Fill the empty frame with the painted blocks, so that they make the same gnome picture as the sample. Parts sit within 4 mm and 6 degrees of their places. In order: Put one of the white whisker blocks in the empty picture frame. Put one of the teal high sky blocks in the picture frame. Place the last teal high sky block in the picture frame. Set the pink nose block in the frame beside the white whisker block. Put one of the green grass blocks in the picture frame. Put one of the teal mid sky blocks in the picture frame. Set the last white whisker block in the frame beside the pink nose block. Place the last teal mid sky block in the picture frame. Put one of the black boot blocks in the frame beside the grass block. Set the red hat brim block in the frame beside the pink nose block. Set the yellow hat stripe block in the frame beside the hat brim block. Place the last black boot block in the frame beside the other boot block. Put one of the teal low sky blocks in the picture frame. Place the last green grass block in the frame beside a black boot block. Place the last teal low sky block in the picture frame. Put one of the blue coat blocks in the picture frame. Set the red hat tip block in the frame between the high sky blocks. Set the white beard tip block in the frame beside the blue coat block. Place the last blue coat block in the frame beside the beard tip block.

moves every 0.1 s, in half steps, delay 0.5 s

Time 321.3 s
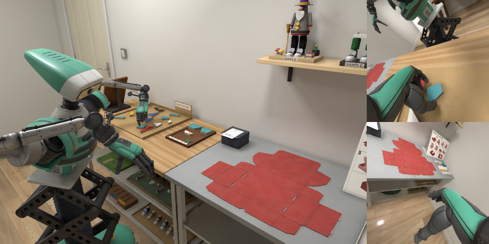C523 R455623444499600500600501495096t515488623i521606624m504606625r487607622l472604602e358578400 L426665654501600500513500599033t515486624i515420625m506457574r490460566l479461560e362594646

hold
hold
hold
Lt500494500i500506500
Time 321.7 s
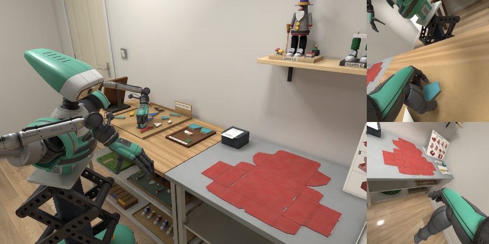C523 R455623444499600500600501495096t515488623i521606624m504606625r487607622l472604602e358578400 L426671654500600500514500599033t515486624i515420625m506457574r490460566l479461560e364595646

Lt500488500i500511500
Lt500495500i500506500
Lt500495499i500504499m500500499r500500499l500500499
Lt500492499i501508499m500500497r500500497l500500497
Lt501489498i501510498l501500497
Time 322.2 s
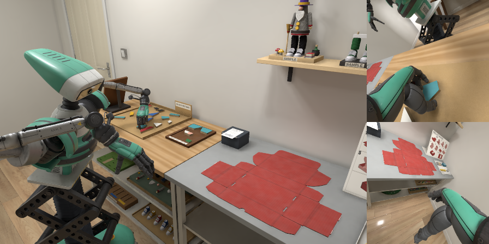C523 R455623444499600500600501495096t515488623i521606624m504606625r487607622l472604602e358578400 L426672654500600500514500599033t515486624i515420625m506457574r490460566l479461560e364595646

L500490500m500500497r500500497
L500472500t501488498i501511498m500500497r500500497l501499497
L517464494500492500500t501489498m500500497
L549468482500482500500m500500497r500500497l500500498
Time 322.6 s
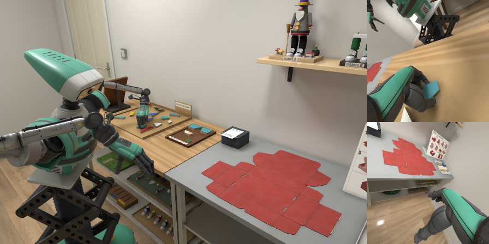C523 R455623444499600500600501495096t515488623i521606624m504606625r487607622l472604602e358578400 L426671654500600500514500599022t515479624i515427625m506457574r490460566l479461559e364595646

L585478468500470500500m500500497r500499497l500500498
L610482460500462500500
L621486456502458499500m500500497r500499497l500499498
L625488455501456497500
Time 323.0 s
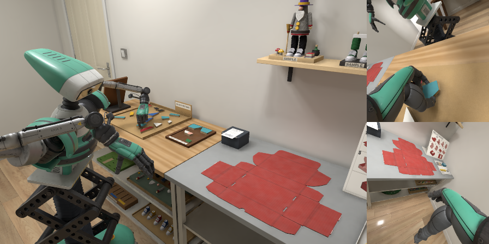C523 R455623444499600500600501495096t515488623i521606624m504606625r487607622l472604602e358578400 L427667654500600500512500599021t515478624i515428625m506457569r490460561l479460555e363595646

L625492455501456497500
L627494454501456497500m500499498r500499499l500499499
L627496454502458499500
L627498454502458499500
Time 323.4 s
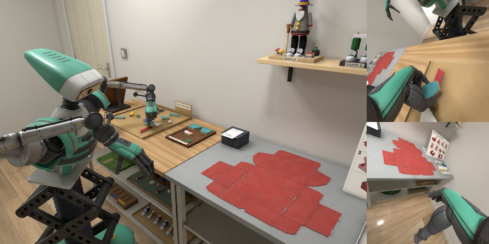C523 R455624444499600500600501495096t515488623i521606624m504606625r487607622l472604602e358578400 L444663648499600500492500600021t515478624i515428625m506457566r490459558l479460553e369597648

L627500454501458497500m500499499r499499499
L627502454501456497500
L626504452502458499500
L626506452504458498500e588528466
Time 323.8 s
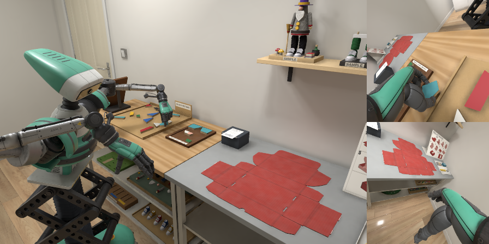C523 R455623444499600500600501495096t515488623i521606624m504606625r487607622l472604602e358578400 L472662638499600500460499591021t515478624i515428625m506456563r490458557l478459551e385606649

L623510455504460498500e589520459
L618512458503462496500e587516454
L596514465503470496500
L568514475504480498500
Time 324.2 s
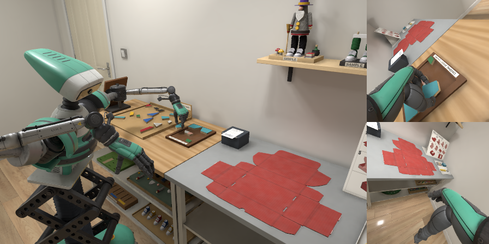C523 R455623444499600500600501495096t515488623i521606624m504606625r487607622l472604602e358578400 L497662628498600500435499576022t515478624i515428625m506455562r490458556l478459551e402614645

L537510488502488499500
L515504495
hold
L500500500
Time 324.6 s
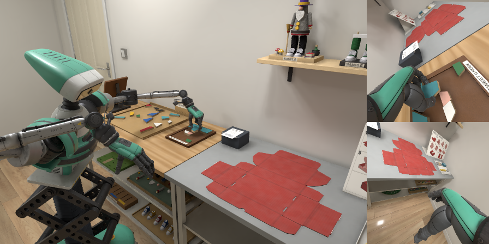C523 R455624444499600500600501495096t515488623i521606624m504606625r487607622l472604602e358578400 L518663621498600499419499559022t515478624i515428625m506455562r490458556l478459551e416617638

hold
hold
L496502502499500498500
L493504504496500497500
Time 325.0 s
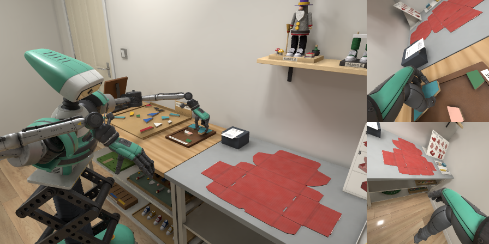C523 R455623444499600500600501495096t515488623i521606624m504606625r487607622l472604602e358578400 L525665618498600500415499553022t515478624i515428625m506455562r490458556l478459551e423619633

L493506504
L495508503
L498508501
L500508500
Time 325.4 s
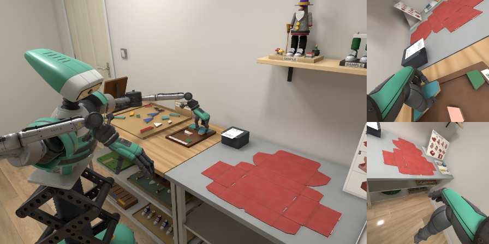C523 R455624444499600500600501495096t515488623i521606624m504606625r487607622l472604602e358578400 L525665618499600500415499553022t515478624i515428625m506455562r490458556l478459551e423619633

L500508500
L500508500
L500508500
L499508498
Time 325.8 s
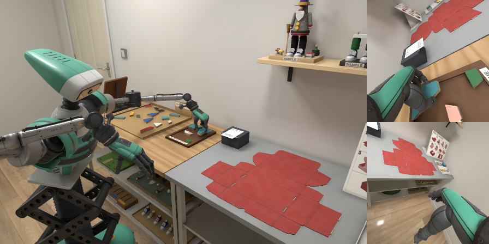C523 R455623444499600500600501495096t515488623i521606624m504606625r487607622l472604602e358578400 L524667619500600499415501553022t515478624i515428625m506455562r490458556l478459551e421619634

L500506500
L504504503
L506500504
hold
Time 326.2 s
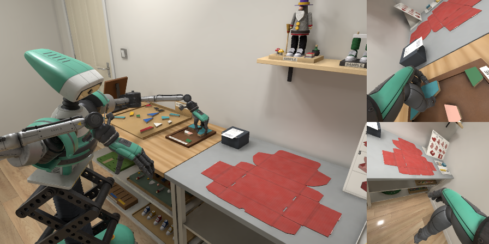C523 R455623444499600500600501495096t515488623i521606624m504606625r487607622l472604602e358578400 L524668619500600499415501553022t515478624i515428625m506455562r490458556l478459551e422620634

hold
hold
hold
Lt500492499i501508499
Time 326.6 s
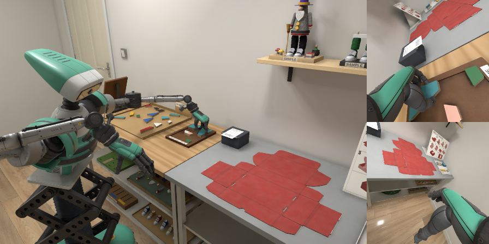C523 R455623444499600500600501495096t515488623i521606624m504606625r487607622l472604602e358578400 L525670619500600498415501553022t515478624i515428625m506455562r490458556l478459551e422620633

Lt500498500i500502500
Lt500501500i500499500
Lt500501500i500499500
Lt500502500i500498500
Lt500502500i500498500
Lt500502500i500498500
Lm500501503r500501502l500501502
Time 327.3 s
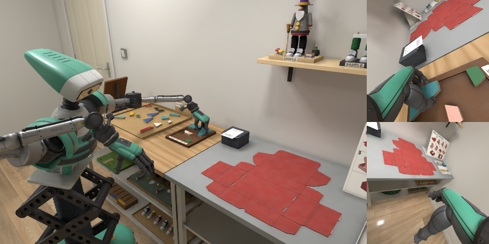C523 R455623444499600500600501495096t515488623i521606624m504606625r487607622l472604602e358578400 L525669619500600499415501553023t515479624i515427625m506455562r490458556l478459551e422620633

Lt500501500i500499500m500501506r501503503l500501504
Lt500501500r500502506l500501503
Lm500500506r500501504l501501505
Lm500500506r500500503
Lr500500502l501501504
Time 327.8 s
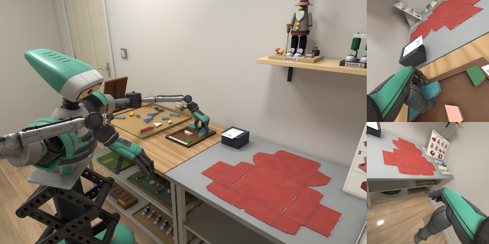C523 R455623444499600500600501495096t515488623i521606624m504606625r487607622l472604602e358578400 L525669619500600499415501553027t515481624i515425625m506455562r490458556l478459551e422620633

Lm500500503r500500502l500500502
Lr500500502
Lt500499500i500501500r500500503l500500501
L500486500t500498500i500503500
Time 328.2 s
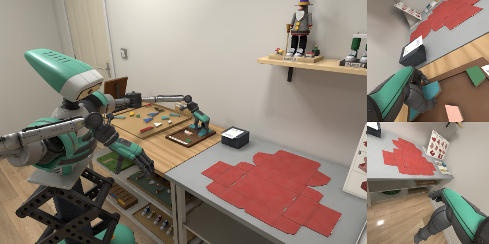C523 R455624444499600500600501495096t515488623i521606624m504606625r487607622l472604602e358578400 L525669619500600499415501553028t515483624i515424625m506456570r490460562l478460556e422620633

L500464500t500493499i501507499m500500499r500499500l501500499
L489456510t500498500i500502500m500500501r500499500l501500500
L473464527500502500500t500494499i500505499m500500499r500500499l500500499
L448476553t500502500i500498500m500500501r500500501l500500501
L428482575500504500500
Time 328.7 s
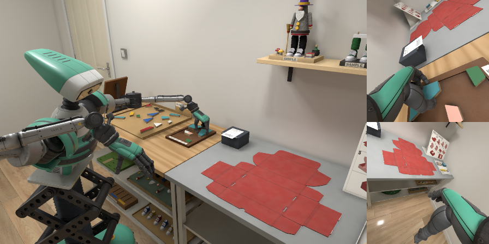C523 R455623444499600500600501495096t515488623i521606624m504606625r487607622l472604602e358578400 L525669619500600499415501553028t515483624i515424625m506456574r490460565l478461559e422620633

L413486589500504500500
L408492594500504500500
L408496594501504502500
L408500594501504502500
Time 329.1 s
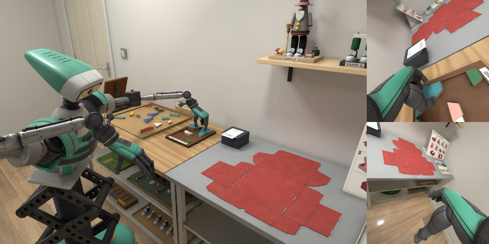C523 R455624444499600500600501495096t515488623i521606624m504606625r487607622l472604602e358578400 L521662622500600499416501554019t515477624i515429625m506456573r490460565l479461559e418618637

L407506592499506503500
L407510592
L413514589500504500500
L417516585
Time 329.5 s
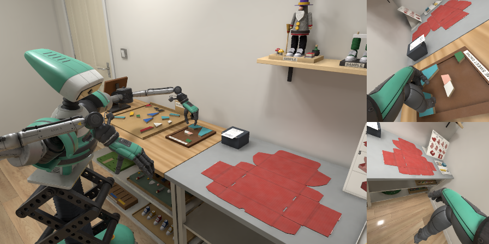C523 R455623444499600500600501495096t515488623i521606624m504606625r487607622l472604602e358578400 L507660637501600499417501555023t515480624i515427625m506456574r490460566l479461560e405615643

L432518568500504500500
L452516547
L474510524
L491504509501500502500
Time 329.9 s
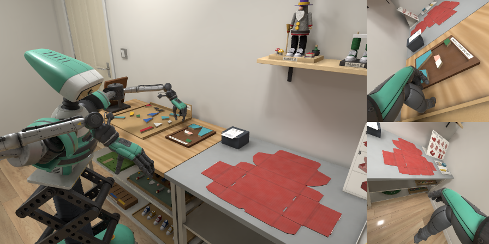C523 R455623444499600500600501495096t515488623i521606624m504606625r487607622l472604602e358578400 L486662658500600499419500558023t515480624i515427625m506456574r490460566l479461560e389608648

hold
hold
hold
L498512501
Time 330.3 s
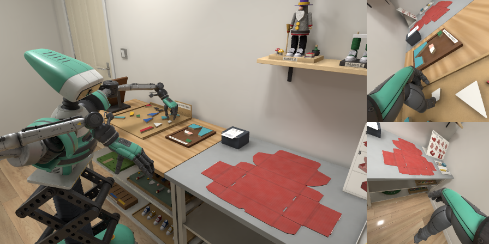C523 R455623444499600500600501495096t515488623i521606624m504606625r487607622l472604602e358578400 L474665670501600500420501560023t515480624i515427625m506456574r490460566l479461560e385606649

L496522502500498500500
L496528502
L498522501
L499516498
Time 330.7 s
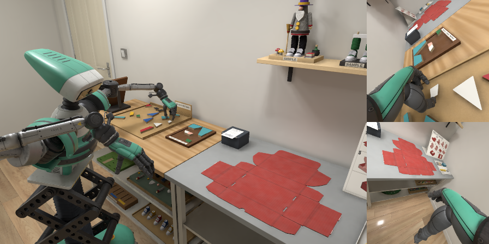C523 R455623444499600500600501495096t515488623i521606624m504606625r487607622l472604602e358578400 L473665671500600500420500560023t515480624i515427625m506456574r490460566l479461560e385606649

L499508498
hold
hold
L500500500t500498500i500501500
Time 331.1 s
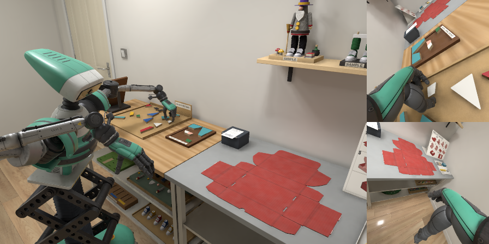C523 R455623444499600500600501495096t515488623i521606624m504606625r487607622l472604602e358578400 L473670672500600500419500559023t515480624i515427625m506456574r490460566l479461560e385606649

Lt500492500i500507500
Lt500489500i500511500
Lt500490500i500510500
Lt500498500i500502500l500500499
Lt501495498i501505498m500500497r500500498l500500498
L500498500t501491497i502509497r500500497l501500497
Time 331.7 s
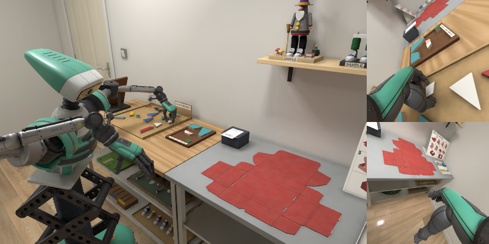C523 R455623444499600500600501495096t515488623i521606624m504606625r487607622l472604602e358578400 L473671671500600500419500559022t515479624i515427625m506456574r490460566l479461560e385606649

L500482500i501509497m500500497
L503466496500496500500t501490498i501510498m500500497r500500497l501500497
L518462478500480500500m500500497r500500497
L535468453500462500500m500500497l500500498e474486502
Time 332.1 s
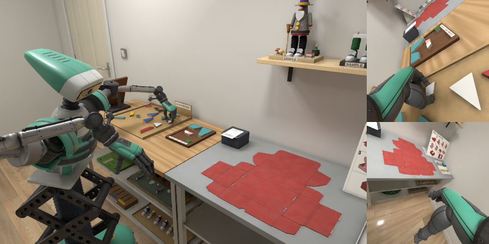C523 R455623444499600500600501495096t515488623i521606624m504606625r487607622l472604602e358578400 L473671671500600500419500559012t515472624i515434626m506456574r490460566l479461559e385606649

L550478430503446501500m500500497r500500497l500500498
L558480419502436499500
L561486413500434500500m500500497r500499497l500499498
L561488413499434498500
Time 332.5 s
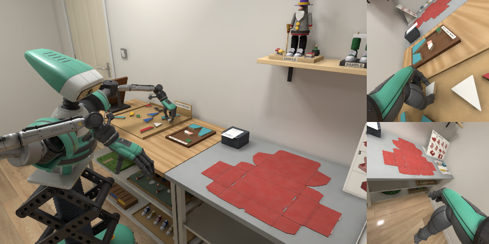C523 R455623444499600500600501495096t515488623i521606624m504606625r487607622l472604602e358578400 L474666670500600500416500555011t515471624i516435625m507456569r490460562l479461555e383605649

L564494409499432498500m500500497r500499498l500499498
L564498409501430497500
L566502408502430499500
L568504409502430499500m500499499r499499499l500499499
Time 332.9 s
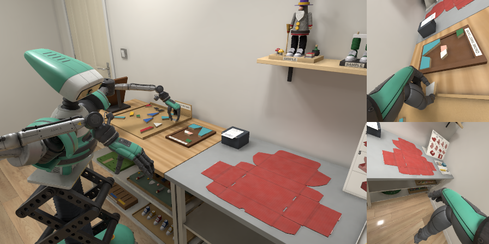C523 R455623444499600500600501495096t515488623i521606624m504606625r487607622l472604602e358578400 L483663657499600501403499523011t515471624i516435625m507456567r490460559l479460554e380603649

L567508410502432499500
L562514415502436499500e615562448
L546514432502450499500e594542450
L532512452502466499500
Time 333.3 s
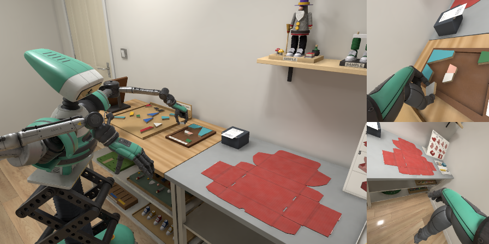C523 R455623444499600500600501495096t515488623i521606624m504606625r487607622l472604602e358578400 L495662639499600499403499477011t515471624i516435625m507456563r491459557l479459551e387606648

L513510478501482502500
hold
L500500500500500500500
L500500500
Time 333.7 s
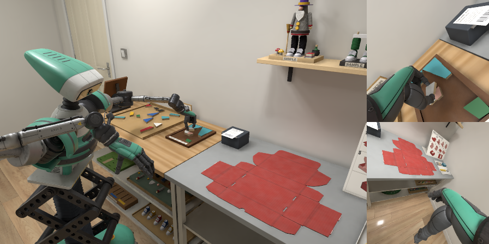C523 R455623444499600500600501495096t515488623i521606624m504606625r487607622l472604602e358578400 L509664620500600499424499435011t515471624i516435625m507455563r490458556l478458551e412621639

hold
L500502500
L499506498499500498500
L501508497498500496500
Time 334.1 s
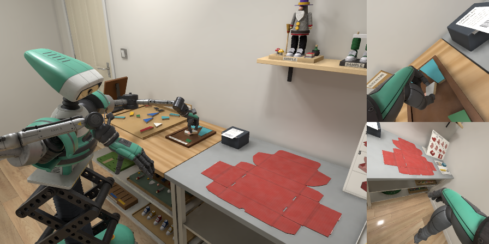C523 R455624444499600500600501495096t515488623i521606624m504606625r487607622l472604602e358578400 L511665617499600499430499429011t515471624i516435625m507455563r490458556l478458551e417623636

L499510498
L500508500
L500510500
L500508500
L499510498
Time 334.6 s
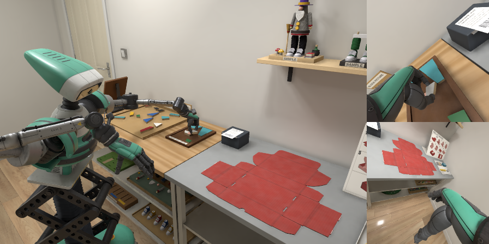C523 R455624444499600500600501495096t515488623i521606624m504606625r487607622l472604602e358578400 L511666617500600499429500429011t515471624i516435625m507455563r490458556l478458551e416624636

L500508500
L500508500
L500508500
L500508500
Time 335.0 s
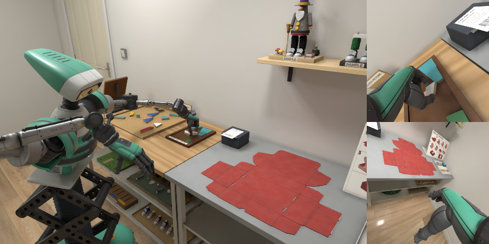C523 R455623444499600500600501495096t515488623i521606624m504606625r487607622l472604602e358578400 L512668616501600499429500429011t515471624i516435625m507455563r490458556l478458551e416624636

L498508501
L497504504
L496502504
hold
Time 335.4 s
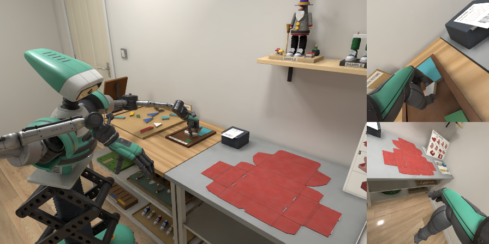C523 R455623444499600500600501495096t515488623i521606624m504606625r487607622l472604602e358578400 L512669616501600499429500429011t515471624i516435625m507455563r490458556l478458551e416625636

hold
hold
Lt500495499i501505499r500499500
Lt500499500i500501500r500500499
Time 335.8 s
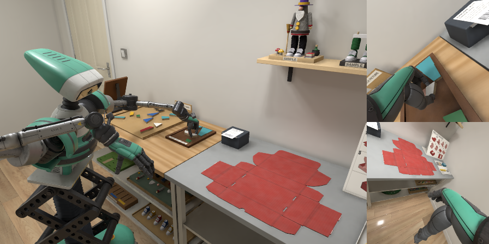C523 R455624444499600500600501495096t515488623i521606624m504606625r487607622l472604602e358578400 L511671617501600499429500429011t515471624i516435625m507455563r490458556l478458551e415625636

Lt500501500i500499500r500501500
Lt500502500i500498500r500501500
Lt500502500i500498500
Lt500503500i500498500r500499500
L500498500i500498500m500501502r500500501l500501501
Lt500502500i500498500m500501506r500500504
Lt500502500m500502507r500501507l500501504
Lm500501507r500501506
Lm500500506r500501504l501501506
